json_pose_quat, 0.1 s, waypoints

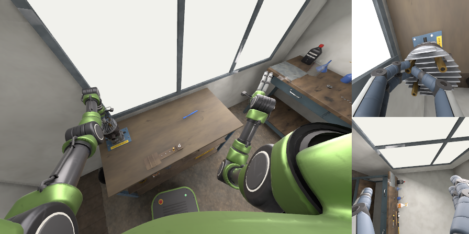R 547 -613 536, 77 -64 0, 0 0 100, 126, tips 0 -87 139, 12 86 140, -12 85 140. L 718 364 272, 26 3 -96, -96 5 -26, 0, tips 0 9 144, 12 -9 146, -12 -6 146. Base. Camera 105 -15 1029, 56 -12 -82, -22 -98 0
{"right": {"position": [0.547, -0.613, 0.536], "rotation": [0.641, 0.640, 0.300, 0.299], "gripper": 0.126, "thumb": [0.000, -0.087, 0.139], "index": [0.012, 0.086, 0.140], "middle": [-0.012, 0.085, 0.140]}, "left": {"position": [0.718, 0.364, 0.272], "rotation": [0.108, -0.684, 0.717, -0.079], "gripper": 0.000, "thumb": [0.000, 0.009, 0.144], "index": [0.012, -0.009, 0.146], "middle": [-0.012, -0.006, 0.146]}, "base": [0.000, 0.000, 0.000]}

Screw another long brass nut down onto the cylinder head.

{"right": {"rotation": [0.641, 0.640, 0.299, 0.299], "index": [0.012, 0.087, 0.139], "middle": [-0.012, 0.086, 0.139]}, "left": {"position": [0.721, 0.367, 0.274], "rotation": [0.083, -0.357, 0.930, -0.020], "thumb": [0.000, -0.004, 0.138], "index": [0.012, 0.003, 0.140], "middle": [-0.012, 0.005, 0.141]}, "base": [0.000, 0.000, -0.001]}
